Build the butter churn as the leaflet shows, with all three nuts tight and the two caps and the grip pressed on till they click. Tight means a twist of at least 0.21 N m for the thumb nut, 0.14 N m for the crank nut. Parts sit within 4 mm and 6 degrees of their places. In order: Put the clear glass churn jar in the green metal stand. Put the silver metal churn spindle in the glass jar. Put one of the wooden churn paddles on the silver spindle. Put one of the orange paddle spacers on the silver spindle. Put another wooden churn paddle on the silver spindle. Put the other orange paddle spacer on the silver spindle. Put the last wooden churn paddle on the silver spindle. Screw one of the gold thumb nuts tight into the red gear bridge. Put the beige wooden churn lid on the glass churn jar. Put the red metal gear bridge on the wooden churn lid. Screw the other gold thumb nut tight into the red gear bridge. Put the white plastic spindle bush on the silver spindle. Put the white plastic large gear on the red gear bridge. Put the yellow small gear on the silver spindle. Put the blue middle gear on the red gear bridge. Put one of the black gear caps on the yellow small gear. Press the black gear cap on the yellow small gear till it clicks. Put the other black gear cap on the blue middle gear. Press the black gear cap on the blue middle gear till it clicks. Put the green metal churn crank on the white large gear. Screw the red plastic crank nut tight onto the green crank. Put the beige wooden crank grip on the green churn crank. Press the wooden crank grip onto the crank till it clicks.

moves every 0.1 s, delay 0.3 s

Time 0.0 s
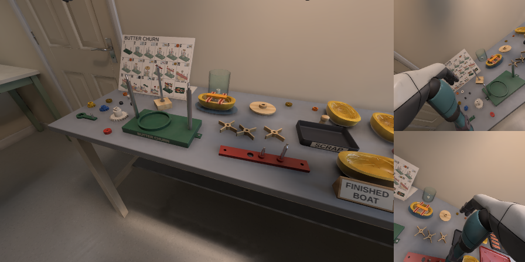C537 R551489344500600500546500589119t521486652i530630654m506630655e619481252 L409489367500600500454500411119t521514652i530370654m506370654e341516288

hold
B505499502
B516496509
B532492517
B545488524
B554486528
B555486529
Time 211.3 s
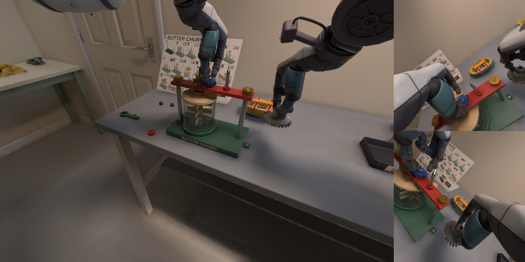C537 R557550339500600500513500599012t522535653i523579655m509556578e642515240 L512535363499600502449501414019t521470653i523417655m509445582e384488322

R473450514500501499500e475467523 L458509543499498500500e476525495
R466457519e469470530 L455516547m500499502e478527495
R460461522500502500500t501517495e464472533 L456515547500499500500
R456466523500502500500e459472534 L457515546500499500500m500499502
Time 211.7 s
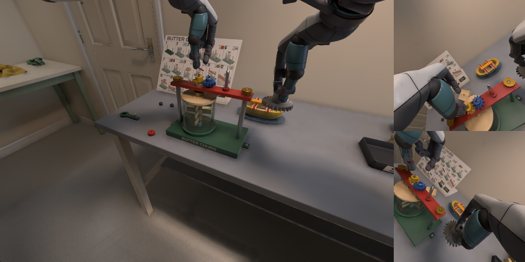C537 R554536341499600501513500599012t522535653i523579655m509556578e637507244 L504528372499600502450501414017t521469653i523416655m509448590e378491320

R455470522e458475532 L457515545500498499500m500499502
R459479520500501500500e462482528 L456515545m500499501
R466487518501502500500e469488522 L456515546500499500500
R481501511e484496512 L457517545500499501500
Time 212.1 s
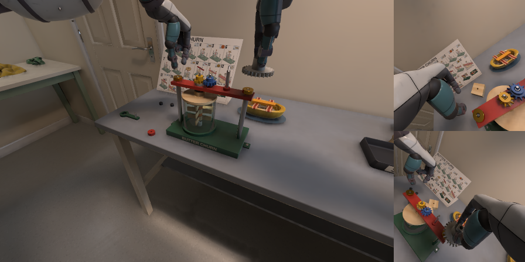C537 R538518350500600500515500599012t522535653i523579655m509556578e622494256 L486534392499600500451500413017t521468653i523416655m509447592e370500318

R494511504e498504504 L460519543500498500500
R501510500e504506500 L469527533
R501504499e502503500 L480533522
Re501500499 L490531511
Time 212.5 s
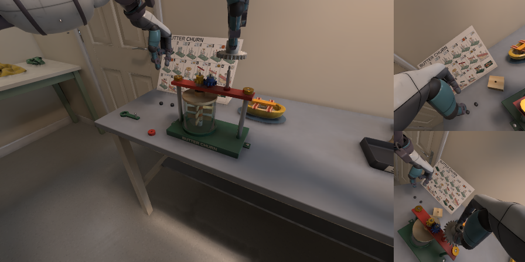C537 R524513357501600500517500599012t522535653i523579655m509556578e610488266 L467541412500600499453499412017t521468653i523416655m509446593e367507317

L496523504
L500512500
hold
hold
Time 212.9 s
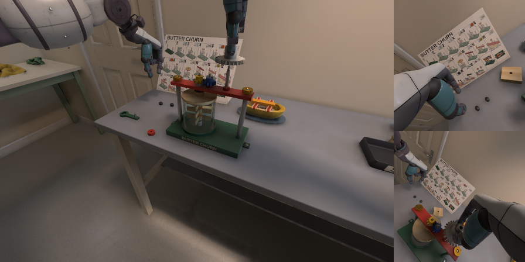C537 R523515357500600500517500598012t522535653i523579655m509556578e610489266 L457553422500600499454499411017t521468653i523416655m509446593e365512317

hold
hold
Lt500505501i499493501
Lt499518503i498479502
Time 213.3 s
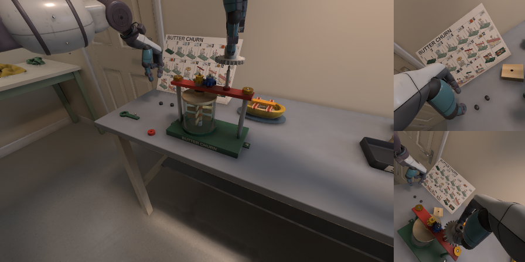C537 R523515357500600500517500599012t522535653i523579655m509556578e610489266 L457556422500600500454500411017t521468653i523416655m509446593e364513317

Lt500532501i499469500
Lt501534498i500465496
Lt501528496i501476496
hold
Li500497499
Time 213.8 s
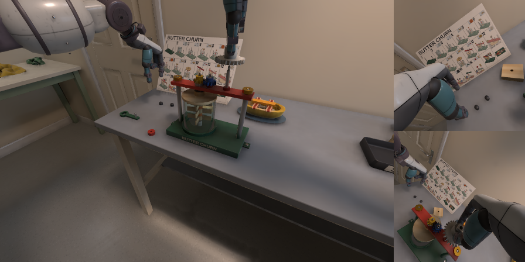C537 R523515357500600500517500599012t522535653i523579655m509556578e610489266 L457556422500600500454500411046t521486656i521395657m509446593e364513317

hold
R500500500 Lt500494501i500501500
R500504499500498500500 L500502500t500490501i500504501
R500508498500496500500 L500504500t500488501i500507502
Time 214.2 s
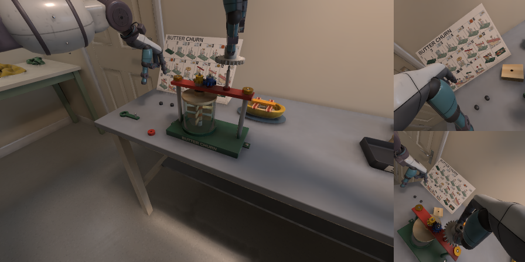C537 R523515357500600500517500599012t522535653i523579655m509556578e610489266 L457556422500600500454500411085t521514652i522371653m509446593e364513317

R500511499 L500505500t500489500i500509501
R501513500500499501500 L500505500t500490500i500510501
R500520500t500517495 L500506500t499490500i499510500
R500526499e506510500 L500508500t500491500i500510500
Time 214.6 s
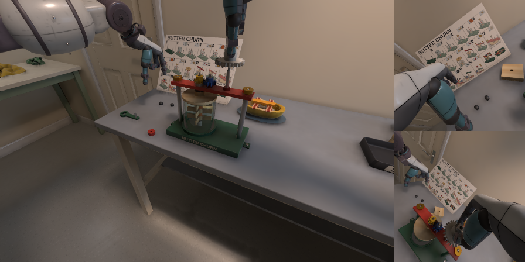C537 R523517357500600500514500599012t522535653i523579655m509556578e611491266 L457557422500600500454500411073t522504653i522375654m509446593e364513317

R500525500 L500509500t501490495i500511500
R500519500 L500509500t502489487i500511494
R500514500 L500509500t502490484i501511488
R500511499 L500510500t501494487i502509484
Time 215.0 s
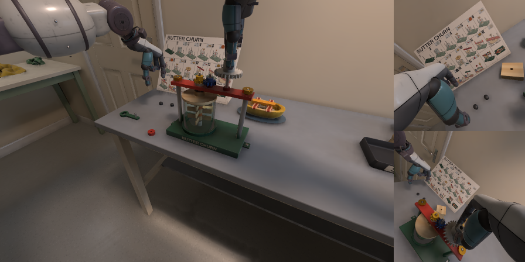C537 R523525356500600500513500599012t521535653i523579655m509556578e613495266 L457560422500600500454500411054t521491653i521389655m509446593e364514317

R500506499 L499511500t501494492i503508487
R500502500 L500512500t500492496i502508493
L500512500t500492498i502509497
L500512500t500499500i500500499
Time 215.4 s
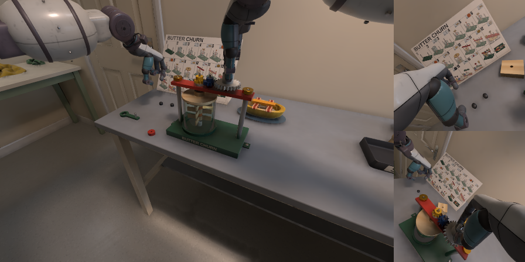C537 R523532356499600500514500599012t521535653i523580655m509556578e615498267 L457564422500600500454500411032t524478637i523405642m509446593e364515317

L500511500t500501499i500500499m500500499
L500511500t500505500i500503500m500499500
L500510500t500499500
L500509499t500496500m500500501
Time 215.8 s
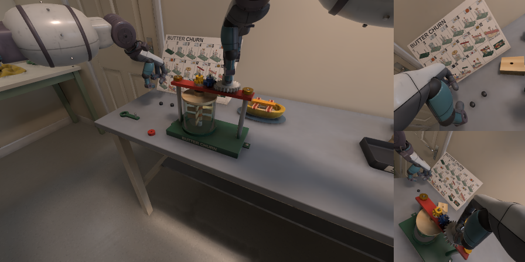C537 R523533357499600500513500599012t521535653i523580655m509556578e615499267 L457569422500600500454500411020t524470633i525414635m509446593e364516317

L500508499
L500507500t500496500
L500506500t500500499i500502500m500500499
L500505500t500501500i500501500m499500500
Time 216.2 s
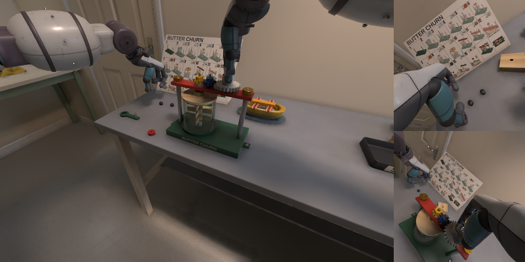C537 R523533356499600500513500599012t521535653i523580655m509556578e615499267 L457573422500600500454500411020t524471633i526416635m509445593e363517317

L500505500t500501500
L500504500t500498500i500501500m500500499
L500503500t500499500i500499500m501500500
L500502500t500498500
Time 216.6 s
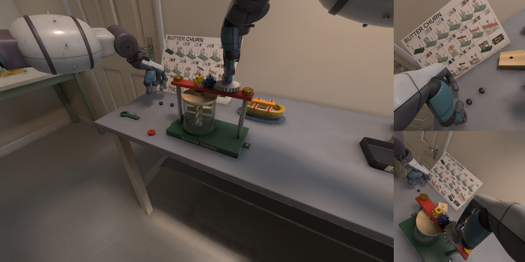C537 R523533356499600500513500599012t521535653i523580655m509556578e615499267 L457576422500600500454500411017t524469633i526418635m509446593e363517317

Lm500500501
L500501500
hold
hold
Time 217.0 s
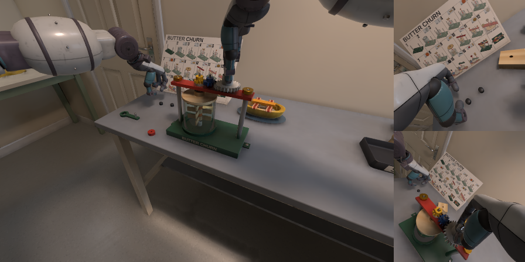C537 R523533356499600500513500599012t521535653i523580655m509556578e615499267 L457577422500600500454500411016t524468633i526417635m509446593e363518317

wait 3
R501500499
hold
hold
L502509499
L503520499
L503528499e501510503
L502529500
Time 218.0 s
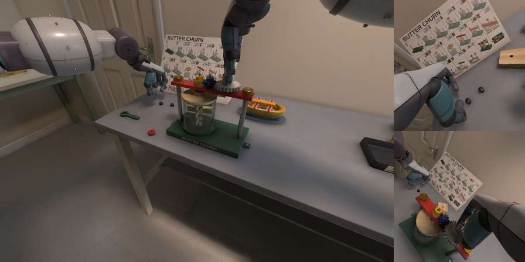C537 R524533356499600500513500599012t521535653i523580655m509556578e615499267 L457578422500600500454500411015t524467633i526417635m509446593e363518317

L501524500
L501516500
L501507499
hold
